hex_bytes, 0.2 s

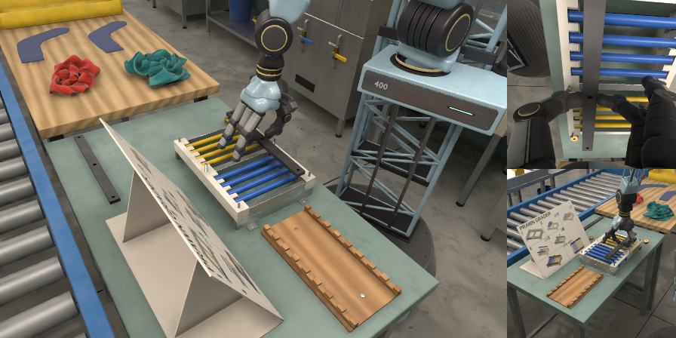R 51 553 803, -3 100 -2, -82 -3 -57, 18, tips 0 -24 159, 30 95 176, 0 17 161, -30 101 174. Base. Camera 1415, 3 63 77, 100 -5 0

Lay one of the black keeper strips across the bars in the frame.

7FA73B8007EC812803FAF800800800800800800800800800800800800800800800
